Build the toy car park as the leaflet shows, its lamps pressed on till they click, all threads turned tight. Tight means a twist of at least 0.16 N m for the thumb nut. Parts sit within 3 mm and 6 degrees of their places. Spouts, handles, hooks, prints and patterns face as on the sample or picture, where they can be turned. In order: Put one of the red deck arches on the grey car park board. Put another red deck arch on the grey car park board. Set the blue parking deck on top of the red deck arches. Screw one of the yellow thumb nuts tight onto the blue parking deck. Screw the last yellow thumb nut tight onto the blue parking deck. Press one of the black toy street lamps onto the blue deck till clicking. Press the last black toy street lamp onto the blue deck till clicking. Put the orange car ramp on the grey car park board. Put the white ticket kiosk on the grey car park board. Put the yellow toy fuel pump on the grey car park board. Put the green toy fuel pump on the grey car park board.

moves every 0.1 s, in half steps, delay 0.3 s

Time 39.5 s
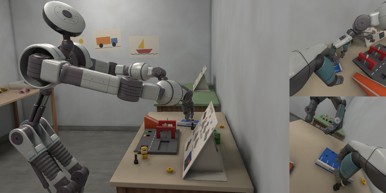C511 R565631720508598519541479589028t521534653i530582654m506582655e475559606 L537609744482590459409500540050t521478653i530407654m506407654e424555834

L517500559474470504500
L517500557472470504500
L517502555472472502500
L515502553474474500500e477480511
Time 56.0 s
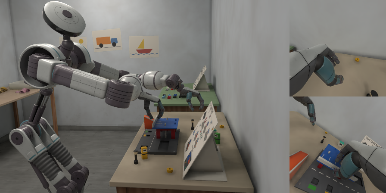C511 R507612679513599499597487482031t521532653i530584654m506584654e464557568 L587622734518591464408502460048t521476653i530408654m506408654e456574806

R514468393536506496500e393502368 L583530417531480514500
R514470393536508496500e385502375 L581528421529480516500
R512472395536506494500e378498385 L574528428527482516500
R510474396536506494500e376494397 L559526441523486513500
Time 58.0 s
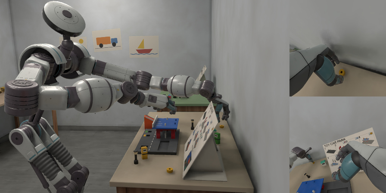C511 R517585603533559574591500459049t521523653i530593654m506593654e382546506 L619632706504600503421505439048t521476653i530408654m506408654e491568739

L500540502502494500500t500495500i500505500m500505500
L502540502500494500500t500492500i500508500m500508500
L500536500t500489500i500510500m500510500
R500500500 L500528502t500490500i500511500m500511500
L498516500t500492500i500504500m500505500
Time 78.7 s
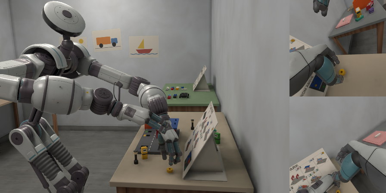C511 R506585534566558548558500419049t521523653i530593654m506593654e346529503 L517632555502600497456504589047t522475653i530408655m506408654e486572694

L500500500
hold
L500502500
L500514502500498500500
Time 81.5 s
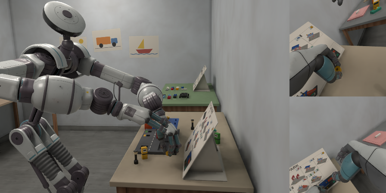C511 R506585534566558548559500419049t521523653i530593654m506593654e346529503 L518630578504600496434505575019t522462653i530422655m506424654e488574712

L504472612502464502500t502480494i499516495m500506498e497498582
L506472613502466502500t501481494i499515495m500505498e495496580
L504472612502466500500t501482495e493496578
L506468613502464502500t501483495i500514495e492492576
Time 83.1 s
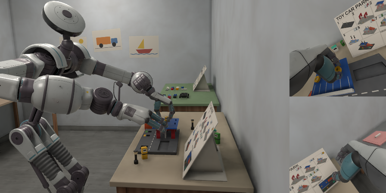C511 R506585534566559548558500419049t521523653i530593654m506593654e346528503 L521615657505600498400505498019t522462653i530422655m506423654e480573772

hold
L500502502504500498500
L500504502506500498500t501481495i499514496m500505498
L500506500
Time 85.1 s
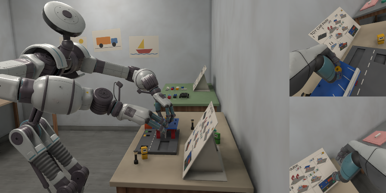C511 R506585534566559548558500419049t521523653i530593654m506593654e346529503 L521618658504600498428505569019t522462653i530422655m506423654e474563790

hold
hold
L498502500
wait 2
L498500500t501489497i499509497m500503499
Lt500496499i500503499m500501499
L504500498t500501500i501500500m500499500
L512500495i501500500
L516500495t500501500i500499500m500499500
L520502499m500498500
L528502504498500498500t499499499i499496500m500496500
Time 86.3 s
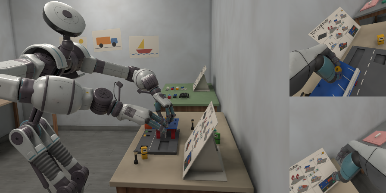C511 R506585534566559548558500419049t521523653i530593654m506593654e346529503 L521618658504600497428504569022t522464653i530421655m506423654e474563790

L538502504496500496500t498500499i500493500m500492500e500494502
L540502496496500496500t498499499i500493500m500492501
L537502484496500496500t499497499m500494500
L526502469496500496500
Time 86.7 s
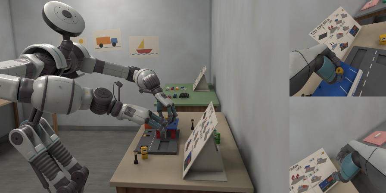C511 R505585534566558548558500419049t521523653i530593654m506593654e346529503 L524617657504600497428505569032t523473654i530420655m506421654e475563789

L514502463t502496499
L496502460498500496500t504496499
L480500463t506497500
L465502474498500498500t507500501
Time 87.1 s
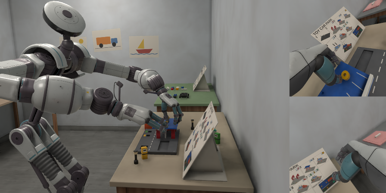C511 R506585534566559548558500419049t521523653i530593654m506593654e346529503 L532618654506600495428508569041t517474653i530413655m506413654e477563785

L457502487t506504502
L459504508496498498500t504506502e487506519
L467502522t502507502
L478504533498500498500t499507501
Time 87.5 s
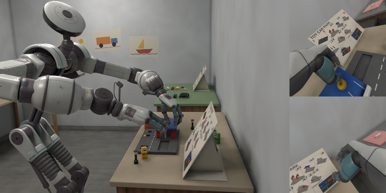C511 R506585534566559548558501419049t521523653i530593654m506593654e346528503 L529618648508600494429510569033t521466652i530413655m506413654e478565782

L492502536
L506502534498500498500t497504500
L516500531t496503500
L527500524498500498500t495501500
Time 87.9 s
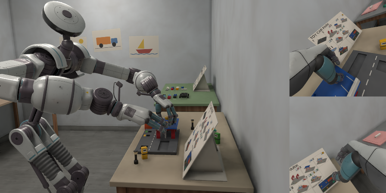C511 R506585534566558548558500419049t521523653i530593654m506593654e346529503 L522618651509599492428512569039t525472654i530413655m506413654e475566787

L533500512t496499500
L536502500498500498500t497497499
L535502486t498496499
L526500473498500498500t499495499e517500475
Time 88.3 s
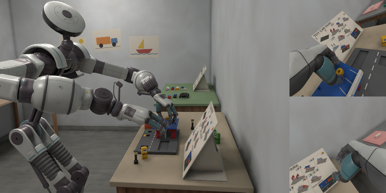C511 R506585534566558548558500419049t521523653i530593654m506593654e346529503 L524618657511599491428514569044t523477654i530413655m506413654e472565792

L514500463498500498500t500494499
L496500460498500498500t502494500
L480502461498500498500t505495500
L464502470t507498501
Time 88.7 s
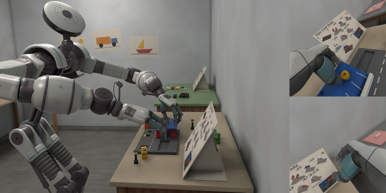C511 R506585534566559548558500419049t521523653i530593654m506593654e346529503 L531618656511599490429515568043t518476653i530413655m506413654e474565790

L455504485498500498500t508503501
L458504506t506506501
L463504522498500498500t503507501
L476502533t500507501e478496537
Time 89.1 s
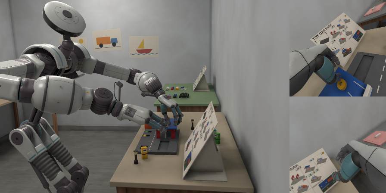C511 R506585534566559548558500419049t521523653i530593654m506593654e346529503 L529618648513599489429517569032t518465652i530413655m506413654e476567785

L490502537496500498500t498507501e478490537
L506498536t497506501
L516500533t496504500
L527500524t495502500
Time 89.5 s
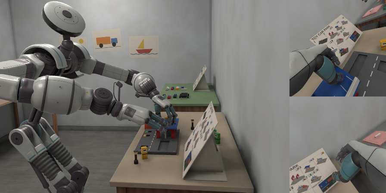C511 R506585534566558548558500419049t521523653i530593654m506593654e346529503 L522618651514598488430518568037t525470653i530413655m506413654e472569789

L533502514t495500500
L538502500t496498500
L537502488500500498500t496496499
L530502474t498495499
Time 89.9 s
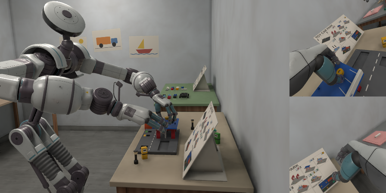C511 R505585534566558548558500419049t521523653i530593654m506593654e346529503 L524618657515598487430520568043t524476654i530413655m506413654e470567795

L518502463t499494499
L500502458t501494499
L482500459t503495500e514510471
L466500470t506498500e507508484
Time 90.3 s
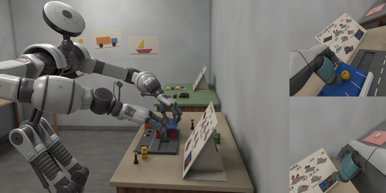C511 R506585534566559548558500419049t521523653i530593654m506593654e346529503 L531618656515598487430520568043t518476653i530413655m506413654e472567792

L457502483t507502501
L456504503t505504501
L461504520500498502500t503503502i500502500m500501501
L472502532504500506500t499499501i500506500m500504500
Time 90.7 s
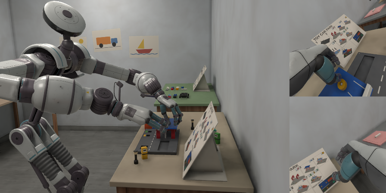C511 R506585534566559548558500419049t521523653i530593654m506593654e346528503 L529618648515598487430520568034t518467652i530413655m506413654e475568786

L482504537509500511500t497499501m500505500
L494504538515500515500t497497500i500506500m500506500
L500508534517500517500t496498500i500506500m500505500
L505506522511500513500t496498500i500506500m500505500e510474501
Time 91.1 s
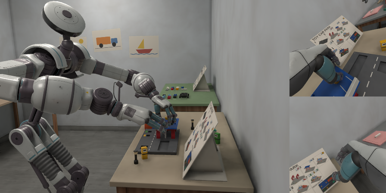C511 R506585534566558548558500419049t521523653i530593654m506593654e346529503 L521618651514598488429519568032t524467653i530415655m506414655e472569789

L503502512506500506500t496503500i500506500m500505500
Lt498501500i500502500m500501500
Lt500488497i499509497m500505498
Lt502474492i499518493m501509496
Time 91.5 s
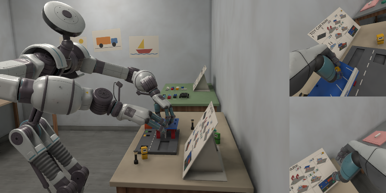C511 R506585534566558548558500419049t521523653i530593654m506593654e346529503 L520620657504600497428505569021t523462653i530423655m506420655e474564790

Lt504466487i499524490m501513494
L502500502500502500500t503468487
L502500504500512500500t503468487i498525490m500514494
L502500504500528500500i498524490m500514495
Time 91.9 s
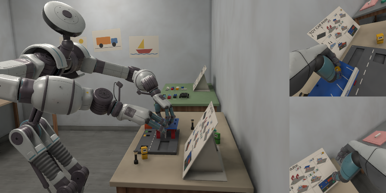C511 R506585534566559548558501419049t521523653i530593654m506593654e346529503 L520620657504600497428504569018t522460653i530424655m506421655e474563790

L502502504502548500500
L500502506502562500500m501512495
L502500506500568502500
L502500504498566502500
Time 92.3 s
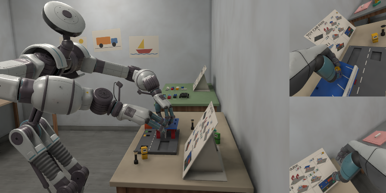C511 R506585534566558548558500419049t521523653i530593654m506593654e346529503 L520620657503600497438504578017t524460653i529424655m505422654e474562791

L500500504498556502500t497469487i499526489e513484489
L500500502500542500500
L498500502500524500500t493470488i500527489m502510496
hold
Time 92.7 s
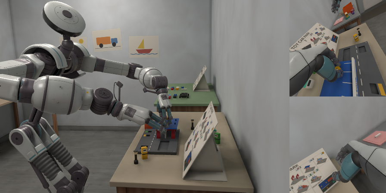C511 R506585534566559548558500419049t521523653i530593654m506593654e346529503 L520620658502600496478504597014t529458652i530423655m505424654e475557792

Lt491471487
hold
Lt493478492i499520493m501508497
L498500500500500500500t497492498i499507498m501503499
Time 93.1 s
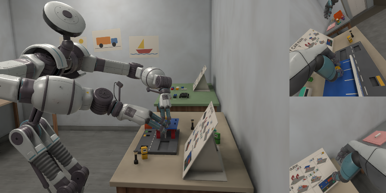C511 R506585534566559548558500419049t521523653i530593654m506593654e346529503 L520620659501600496492504600013t530457652i531423655m505424654e477556790

L498500500500496500500t500501500i500499500m500499500
hold
Li500499500m500499500
Lt499501500m500499500
Lt499503500i500498500m500497500
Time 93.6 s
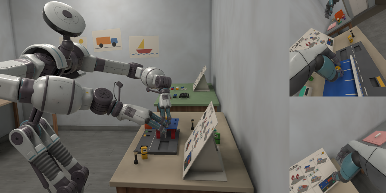C511 R506585534566559548558500419049t521523653i530593654m506593654e346529503 L520620659501600496489504599016t531459652i531422655m504423654e476556790

Lt496508500i499494499m501492499
Lt492514501i499489499m501488500
Lt493514501i499489500m502486500
L500496500m501493501
L502482502500504500500t497506500
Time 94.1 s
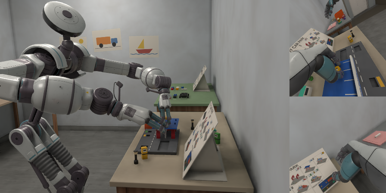C511 R506585534566559548558500419049t521523653i530593654m506593654e346529503 L520620659501600496490504599027t528464652i531417655m505417654e476556790

L506464506500506500500t498496500i500503500m500502500
L519442521500504502500t499493500i500506500m500505500
L530436536500496504500t499494500i500507500m500505500e495466518
L536454542500484508500t500497500m500505500e491470523
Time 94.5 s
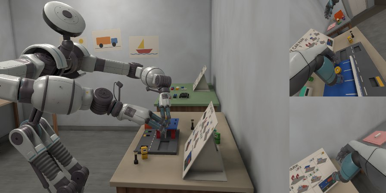C511 R506585534566559548558500419049t521523653i530593654m506593654e346529503 L520618659501600496491504600048t522476653i530408655m506408655e476556790

L534480538499472514500t500498500m500501500
L530504534497466518500t501492498i500506498m500502499
L530504530495464516500t500501500i500501500m500501500
L524508529495464516500t500502500i500499500m500502500
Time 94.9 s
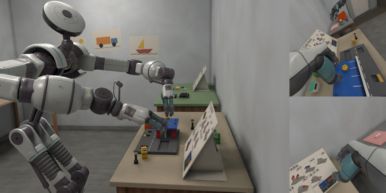C511 R506585534566558548558500419049t521523653i530593654m506593654e346528503 L526607666498600496485504599035t521469653i530415655m506413655e475550794

L522510527495464516500
L522510527493464516500
L522510527493466514500i500499500e483498523
L522510529491466514500e481496525
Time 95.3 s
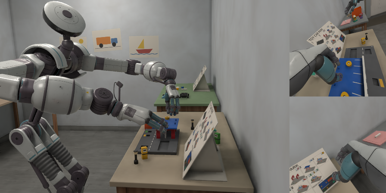C511 R506585534566559548558500419049t521523653i530593654m506593654e346529503 L531608672487599491460503592032t522468653i530417655m506415654e473550798

L522508527489464513500
L522508527489464513500
L520510529489464511500
L520510527487464509500
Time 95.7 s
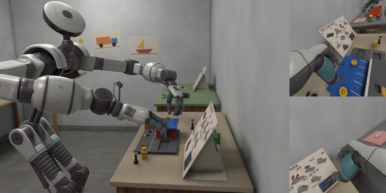C511 R506585534566559548558500419049t521523653i530593654m506593654e346529503 L535610677480596481439503579033t522469653i530415655m506415654e469550802

L520510529487464509500
L518510529487466509500
L518512529485466509500
L518510527484466507500e477500523
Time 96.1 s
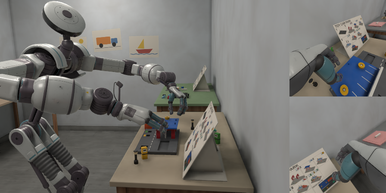C511 R506585534566559548558500419049t521523653i530593654m506593654e346529503 L540612682479592468420503560034t522469653i530415655m506415654e464551807

L518510527484464507500e477504521
L518510529486464505500e475508521
L518512529486464505500
L516510529484464503500
